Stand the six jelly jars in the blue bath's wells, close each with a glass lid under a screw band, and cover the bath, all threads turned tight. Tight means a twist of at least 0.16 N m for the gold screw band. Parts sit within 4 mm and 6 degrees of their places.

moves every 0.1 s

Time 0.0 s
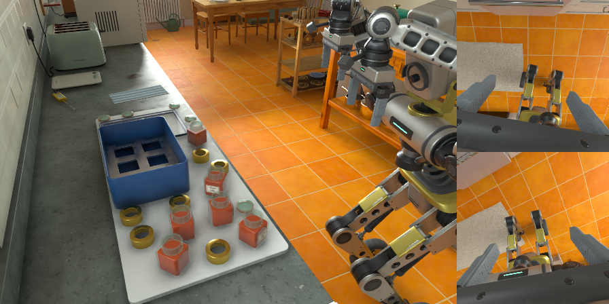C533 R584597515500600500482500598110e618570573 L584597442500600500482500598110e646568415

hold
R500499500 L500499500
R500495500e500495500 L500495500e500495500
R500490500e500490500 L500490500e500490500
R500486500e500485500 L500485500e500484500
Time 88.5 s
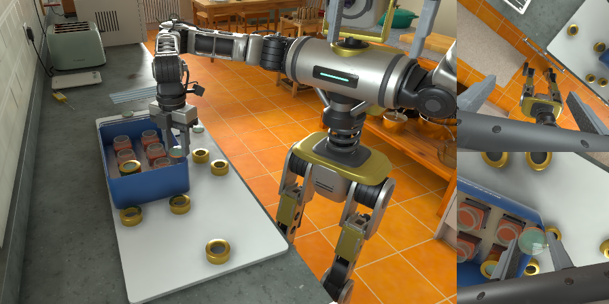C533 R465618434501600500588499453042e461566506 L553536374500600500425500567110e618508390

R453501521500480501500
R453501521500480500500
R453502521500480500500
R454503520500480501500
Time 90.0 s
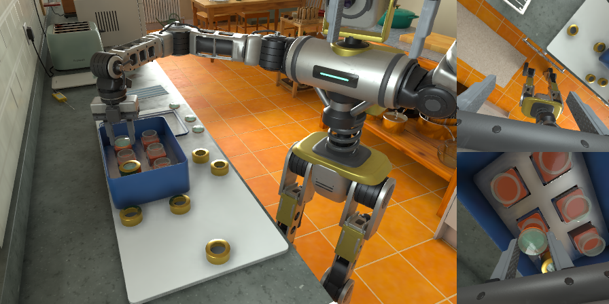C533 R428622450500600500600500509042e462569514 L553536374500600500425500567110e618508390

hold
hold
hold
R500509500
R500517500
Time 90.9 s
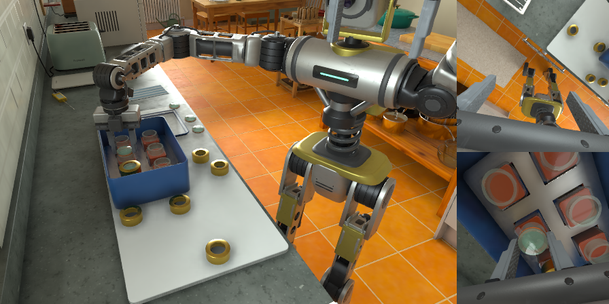C533 R428629450500600500600500509042e462571514 L553536374500600500425500567110e618508390

R500503500
hold
hold
R500501500500499500521
hold
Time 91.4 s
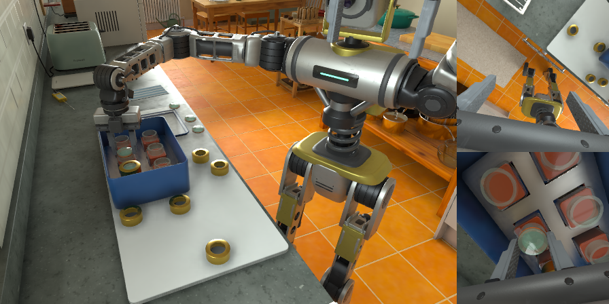C533 R428630450500600500600500509042e462571514 L553536374500600500425500567110e618508390

R500500500500500500500
hold
R501495500
R503487500
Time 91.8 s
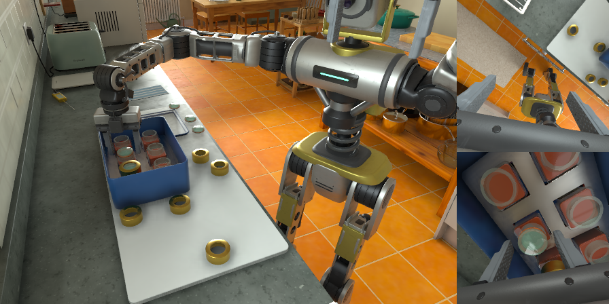C533 R428629450500600500600500510063e462571514 L553536374500600500425500567110e618508390

R510479501500497500500
R522474502500491500500
R532477502500486500500
R539484503500483500500
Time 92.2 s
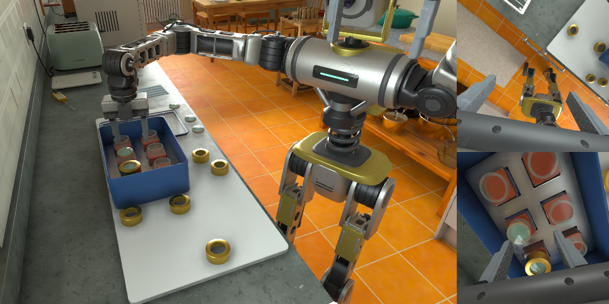C533 R436620451500600500598500521063e463569518 L553536374500600500425500567110e618508390

R542491503500482499500
R543496504501482499500
R543500504501482500500
R544502503500482500500
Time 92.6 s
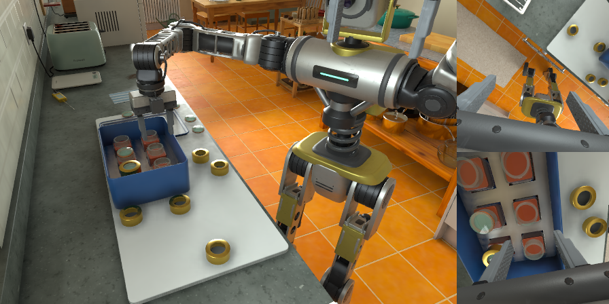C533 R454617452500600500589500546063e465569523 L553536374500600500425500567110e618508390

R544504503500482499500
R543505503500481499500
R542508503500481499500e501498502
R542511503500482499500
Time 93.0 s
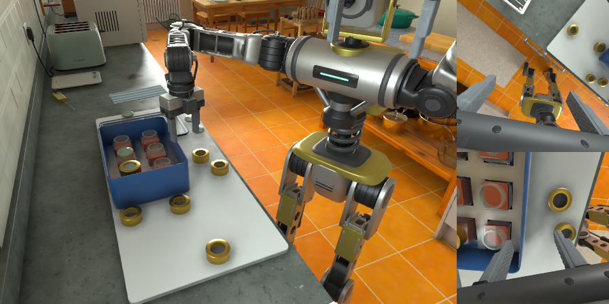C533 R473620454500600500573500569063e465569525 L553536374500600500425500567110e618508390

R541515503500482500500
R539520503500482500500
R533524503500482499500
R525529502500482499500
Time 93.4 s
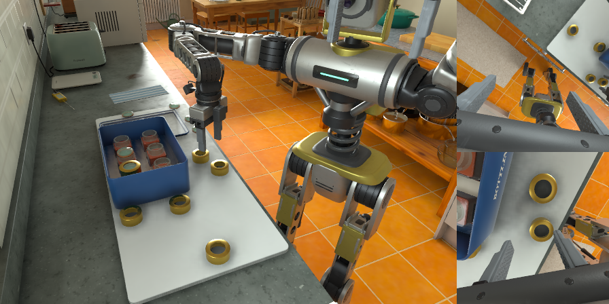C533 R487626455500600500555500584063e464571523 L553536374500600500425500567110e618508390

R517530501500484499500
R509525500500486500500
R503516500500491500500
R501507501500496500500
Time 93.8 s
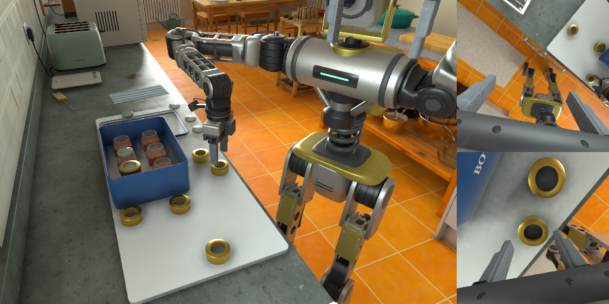C533 R494638455500600500535500594063e463574520 L553536374500600500425500567110e618508390

hold
R500500500
hold
R500506500
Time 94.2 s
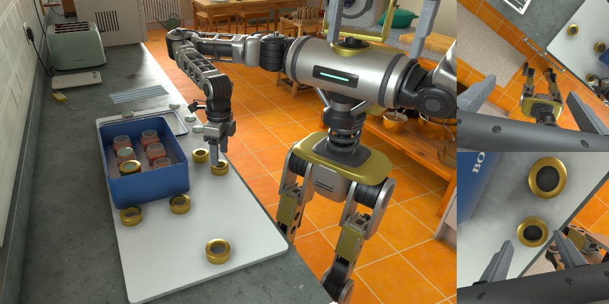C533 R494639455500600500533500594063e463574520 L553536374500600500425500567110e618508390

R500517500
R499522500
R499520500
R500513500
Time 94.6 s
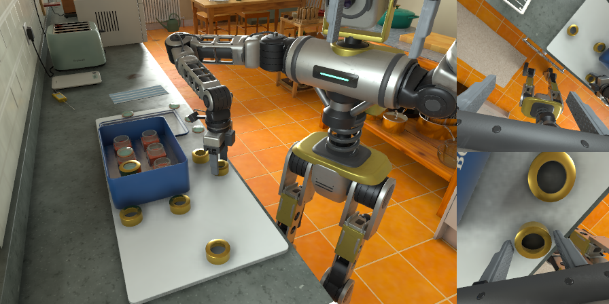C533 R494646455500600500533500594063e463577519 L553536374500600500425500567110e618508390

R501508500
R500504500
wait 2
R500500500
hold
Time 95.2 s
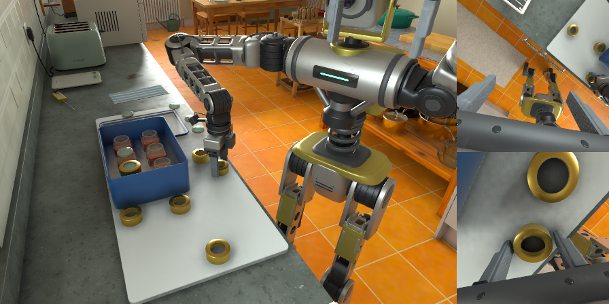C533 R494648455500600500533500594063e463578519 L553536374500600500425500567110e618508390

R500500500500500500460
R500500500500500500460
R500500500500500500460
R500500500500500500490
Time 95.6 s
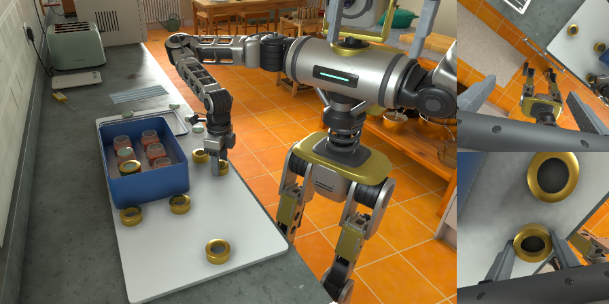C533 R494648455500600500533500594053e463578519 L553536374500600500425500567110e618508390

R500494500500500500490
R499484500500500500490e500491503
R496471499500497500500
R491459499500491500500
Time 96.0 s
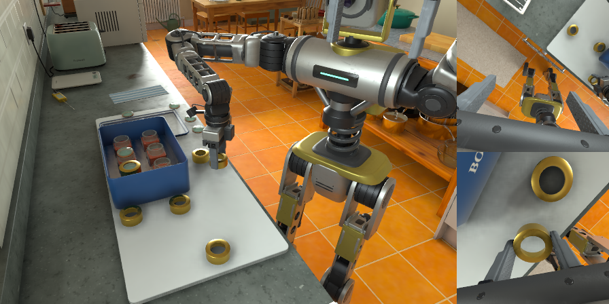C533 R493640455500600500530500595053e463575520 L553536374500600500425500567110e618507390

R483454499500485500500
R475456498500482500500
R466463497501481500500
R459470497501481500500
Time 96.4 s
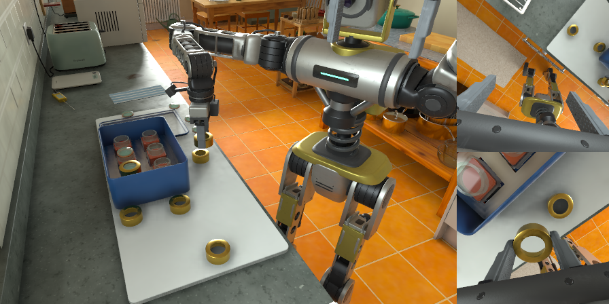C533 R481622454500600500504500600053e465570524 L553536374500600500425500567110e618507390

R454478497500481500500
R451485496500481500500
R449491496500481500500
R448495496500481501500e498496494
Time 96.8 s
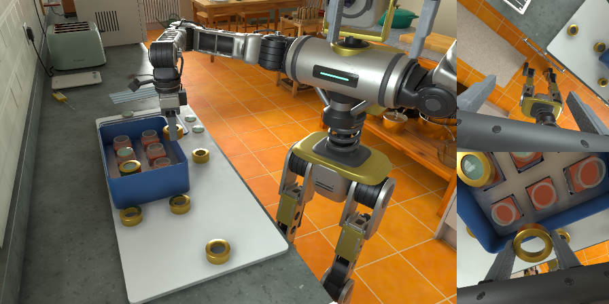C533 R463616453501600500481500598053e465569524 L553536374500600500425500567110e618507390

R448498496500481501500
R448499496500480501500
R449502496500480501500
R451505496500481501500
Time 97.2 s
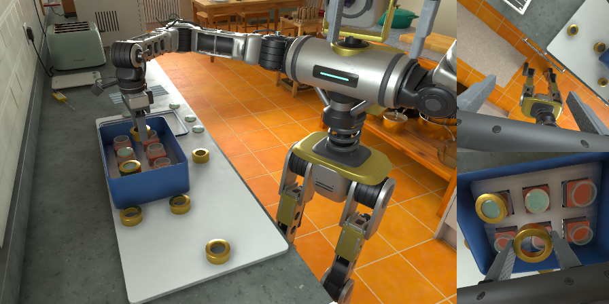C533 R441616451501600500454500589053e463568519 L553536374500600500425500567110e618507390

R460509496500483501500
R472513497500485501500
R484512499500490501500
R494506499500495501500
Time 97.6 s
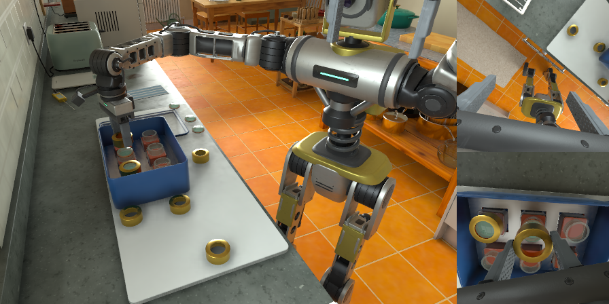C533 R428621450500600500436500577053e462569514 L553536374500600500425500567110e618507390

hold
hold
R500500500
R500506500
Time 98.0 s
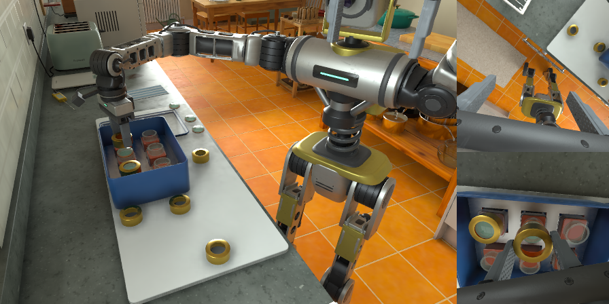C533 R428621450500600500435500576053e462569513 L553536374500600500425500567110e618507390

R500516500
R500521500
R500518501
R500512500499500500500
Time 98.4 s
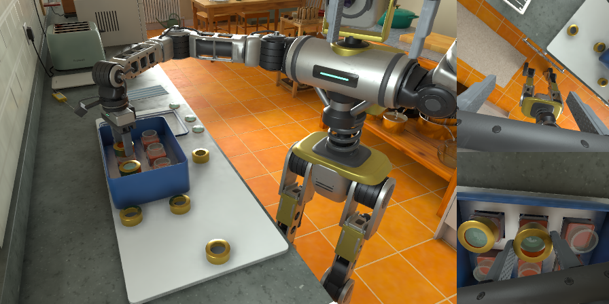C533 R428628450500600500436500576053e462571514 L553536374500600500425500567110e618507390

R501508500
R500505500
hold
hold
hold
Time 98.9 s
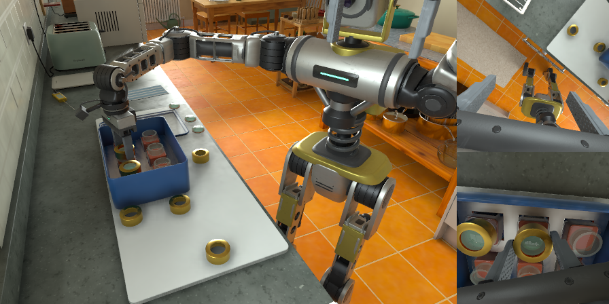C533 R428630450500600500436500576053e462572514 L553536374500600500425500567110e618507390

R501502500
R501504500500504500500
R500504500500522500500
R500503500500542500500e500498499
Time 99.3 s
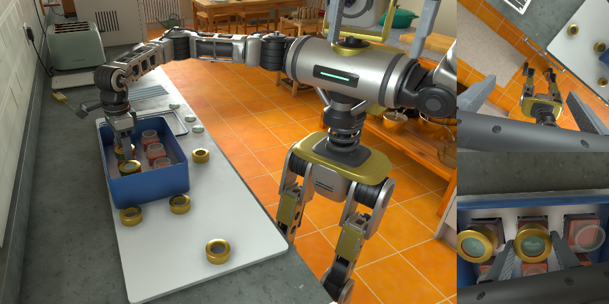C533 R428630450500600500453500588053e462572514 L553536374500600500425500567110e618507390

R500503500500553500500
R500503500500555500500
R500503500500555500500
R499503500500555500500
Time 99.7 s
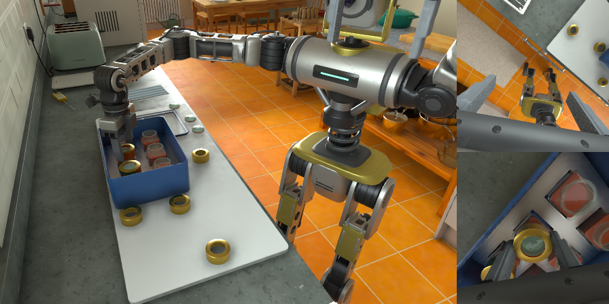C533 R428630450500600500529500596053e462572514 L553536374500600500425500567110e618507390

R499503500500555500500e500498499
R499503500500555500500
R499503500500555500500
R499503500500556500500
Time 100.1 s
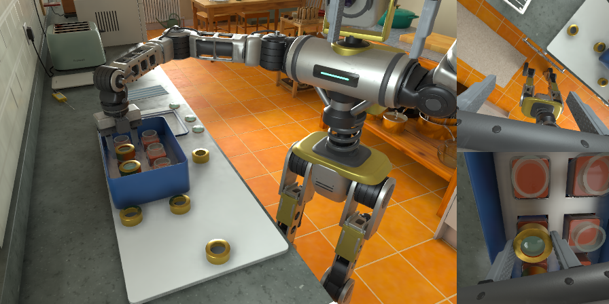C533 R428631450500600500583500555053e461572513 L553536374500600500425500567110e618507390

R499503500500556500500
R499503500500555500500
R499503500500555500500e500498499
R499503500500555500500
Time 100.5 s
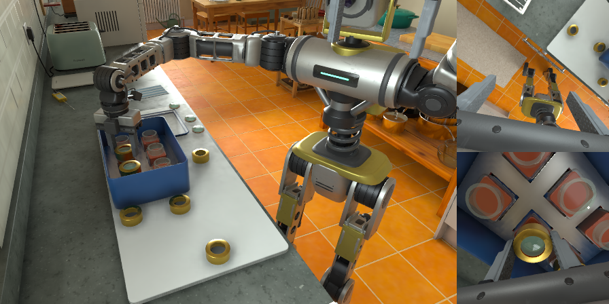C533 R428631450500600500595500469053e461572513 L553536374500600500425500567110e618507390

R499503500500555500500
R499503500500555500500
R499503501500556500500
R499503501500556500500
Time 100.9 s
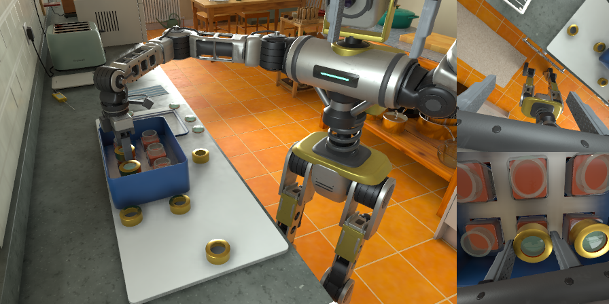C533 R428631450500600500544500410053e462572514 L553536374500600500425500567110e618507390

R499503501501555500500e500498499
R499503501500555500500
R499503501500555500500
R499503501501555500500
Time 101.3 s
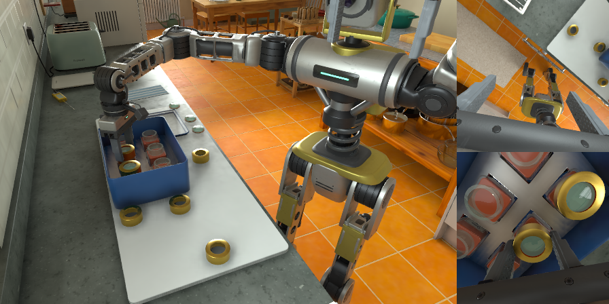C533 R428631450500600500468500405053e462571514 L553536374500600500425500567110e618507390

R499503501501556500500
R500503501500556500500
R500503501500555500500e500498500
R500503501500555500500
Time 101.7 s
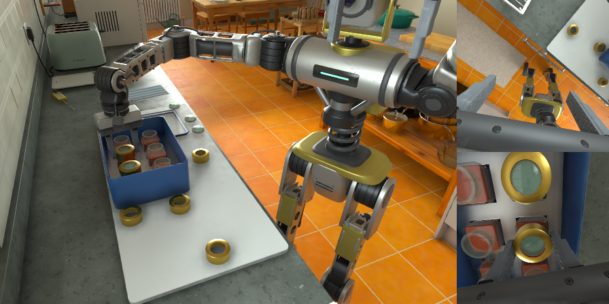C533 R428631450500600500415500448053e462571514 L553536374500600500425500567110e618507390

R500503501500555500500
R500503501500552500500
R500502500500534499500
hold
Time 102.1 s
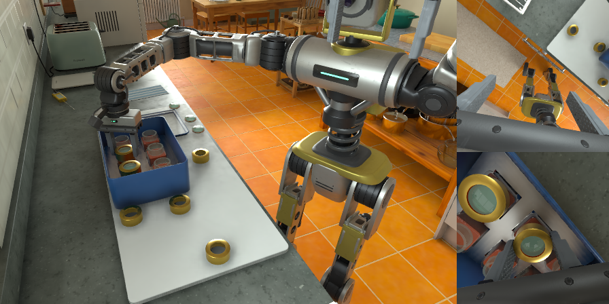C533 R428631450500600500401500514053e462571514 L553536374500600500425500567110e618507390

hold
R500502501
R500502501500500500510
hold
hold
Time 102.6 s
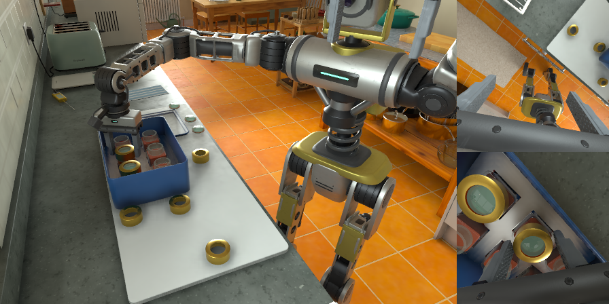C533 R428631450500600500401500515063e462571514 L553536374500600500425500567110e618507390

hold
R500500500500497500500
R500500500500479500500
R500500500500459500500
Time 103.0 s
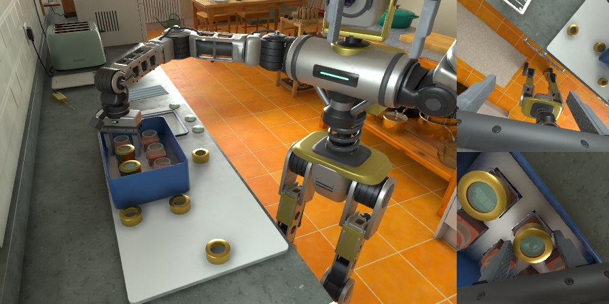C533 R428632450500600500400500510063e462572514 L553536374500600500425500567110e618507390

R500500500500450500500e500498499
R500499499500448500500
R500499499500447500500
R500500500500447500500
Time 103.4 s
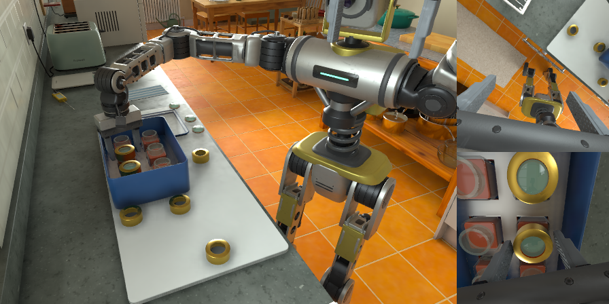C533 R428631450500600500425500434063e462571514 L553536374500600500425500567110e618507390

R499500500500448500500
R499500500500448500500
R500500500500447500500e500497499
R500500500500447500500
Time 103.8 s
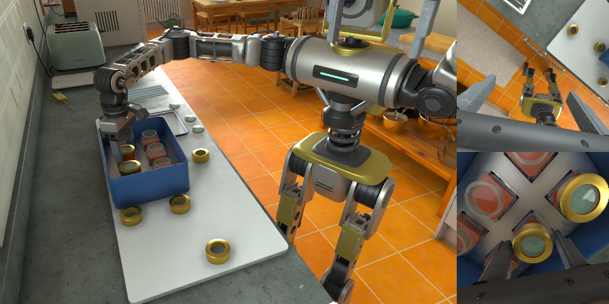C533 R428632450500600500492500400063e462571514 L553536374500600500425500567110e618507390

R500499500500447500500
R500500500500448500500
R500500500500448500500
R500500501500447500500
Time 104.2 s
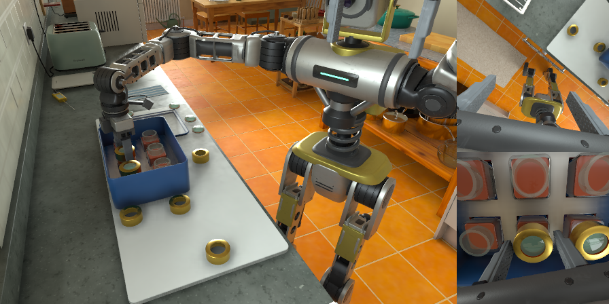C533 R428631450500600500563500423063e462572513 L553536374500600500425500567110e618507390

R500500501500447500500
R500500500500448500500
R500500499500448500500e500498499
R500500500500451500500
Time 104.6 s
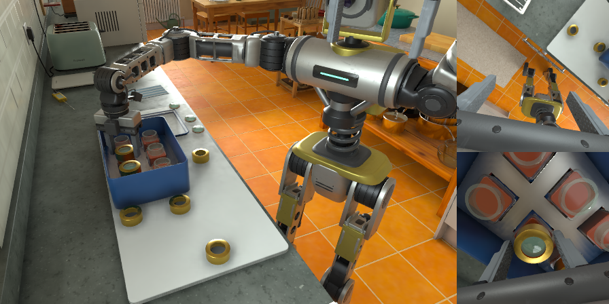C533 R428631450500600500599500488063e462572514 L553536374500600500425500567110e618507390

R499499500500468500500
hold
hold
hold
